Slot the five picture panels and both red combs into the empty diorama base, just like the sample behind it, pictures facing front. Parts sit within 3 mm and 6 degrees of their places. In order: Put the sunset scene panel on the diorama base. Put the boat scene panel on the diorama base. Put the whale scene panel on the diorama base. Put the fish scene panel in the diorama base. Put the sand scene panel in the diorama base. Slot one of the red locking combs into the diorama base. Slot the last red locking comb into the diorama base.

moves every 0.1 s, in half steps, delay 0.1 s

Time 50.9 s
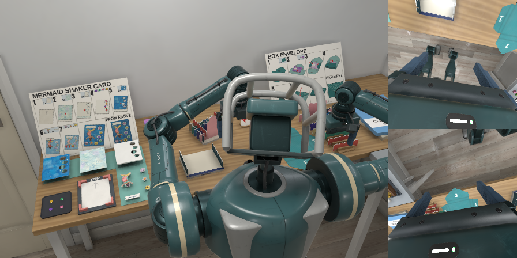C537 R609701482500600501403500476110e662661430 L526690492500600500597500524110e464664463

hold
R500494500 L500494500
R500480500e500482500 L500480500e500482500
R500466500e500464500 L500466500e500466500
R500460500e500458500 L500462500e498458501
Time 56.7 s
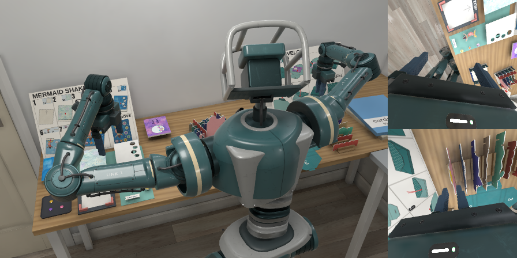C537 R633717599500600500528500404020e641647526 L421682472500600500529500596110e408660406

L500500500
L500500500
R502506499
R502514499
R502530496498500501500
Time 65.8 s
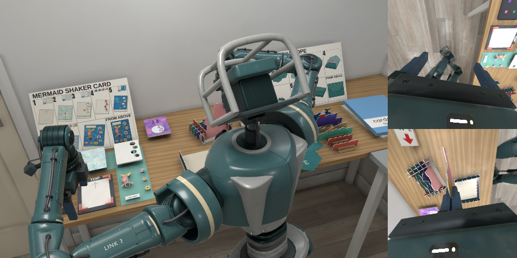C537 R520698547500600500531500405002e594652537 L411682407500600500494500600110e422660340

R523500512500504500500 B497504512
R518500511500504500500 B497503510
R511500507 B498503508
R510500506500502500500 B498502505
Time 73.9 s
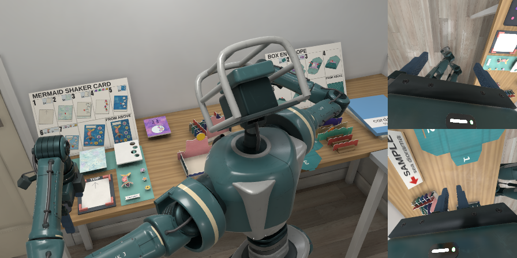C537 R559714555499600500530500405020e621684515 L412682399500600500490500599110e424660333

R606502531501502497500e529514458
R604500532e523518461
R604502532e516520468
R603502533e512512477
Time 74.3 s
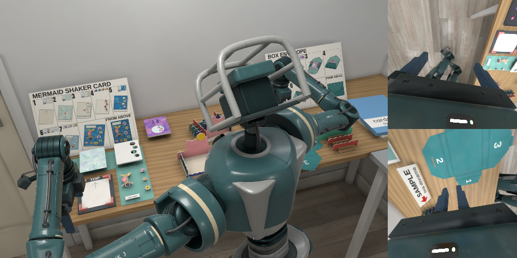C537 R582715562499600500529500404020e626689506 L412682399500600500490500599110e424660333

R604502532e509508481
R604500532e508500486
R604502532500502500500
R603502533
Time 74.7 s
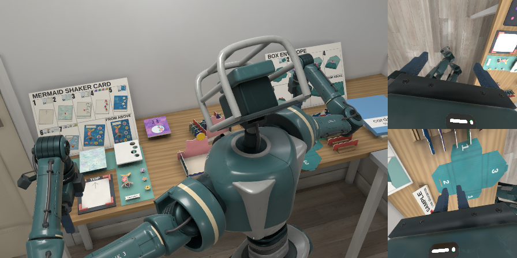C537 R604715568499600500529500404020e627689503 L412682399500600500490500599110e424660333

R603500533
R603500533
R600504532
R588514527
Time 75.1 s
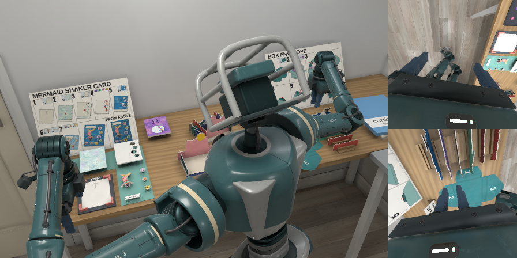C537 R626716575499600499528500404020e627686506 L412682399500600500490500599110e424660333

R570526521
R543528514
R518524508
R505512504
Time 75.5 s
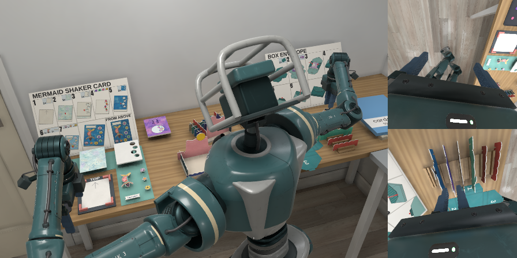C537 R639721579499600499528499404020e626684508 L412682399500600500490500599110e424660333

R501504502
hold
R500500500
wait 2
R501510502
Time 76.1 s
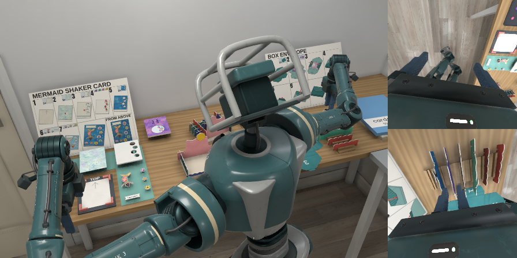C537 R639722579500600500528500404020e626684508 L412682399500600500490500599110e424660333

R501520502
R502536503502500499500
R502548503
R501554502
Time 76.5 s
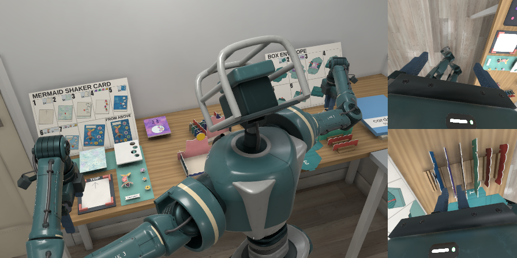C537 R639728580501600500528500404020e626686507 L412682399500600500490500599110e424660333

R501552502
R501540502
R500526500
R500512500
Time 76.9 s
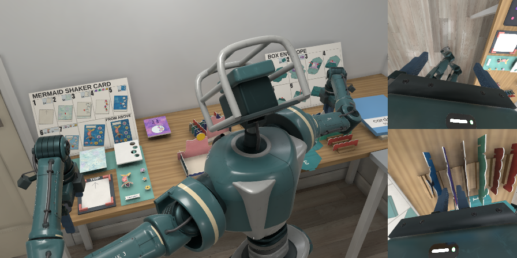C537 R639738580500600500528500404020e626689506 L412682399500600500490500599110e424660333

hold
R500500500502500499500
R500498500502500499480
hold
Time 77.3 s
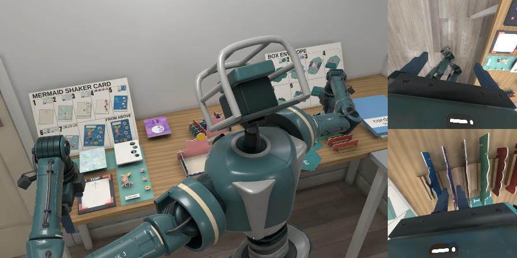C537 R639739580501600501528501404020e626689506 L412682399500600500490500599110e424660333

hold
hold
hold
hold
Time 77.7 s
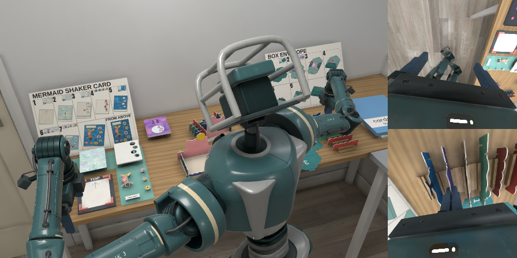C537 R639739580501600501528501404002e626689506 L412682399500600500490500599110e424660333

hold
R500490500
R500478500
R498460501
R498446501
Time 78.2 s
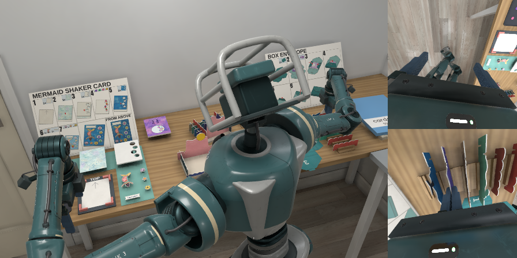C537 R639736580501600501528501404002e626688506 L412682399500600500490500599110e424660333

R499436498
R499438498
R498452501
R500470500498500501500
